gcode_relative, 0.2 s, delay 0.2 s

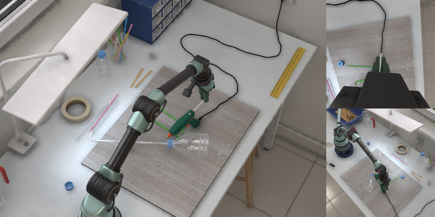R 403 -446 141, 14 -16 -98, -86 -51 -4, 5. Camera -778 -24 1673, 60 -14 -79, -22 -98 0

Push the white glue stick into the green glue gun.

G91 G1 X-2.9 Y3.6 Z-1.2 A0.0 B0.0 C0.0 S0.0
